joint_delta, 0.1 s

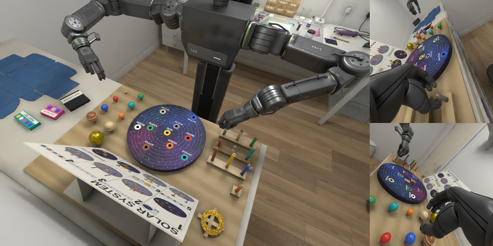R joints 54 89 -55 103 138 -56 -65, 453 -336 1012, 15 29 -95, 43 84 33, 30, tips 13 18 104, 20 60 105, 5 61 105, -8 34 55, -18 33 50. L joints 114 84 -129 135 94 -41 -20, 363 215 924, 1 -2 -100, -43 90 -2, 23, tips 13 -21 104, 20 -57 106, 5 -57 105, -8 -33 56, -18 -33 50. Torso joints 698. Base. Camera 847 221 1488, -57 -23 -79, -45 89 6

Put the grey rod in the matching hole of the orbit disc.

Rt500500500i501500501m500500500r500500500l500500501 L488495493497487515501501t500499500i500500500m500501500r500500500l500500500 B500500500
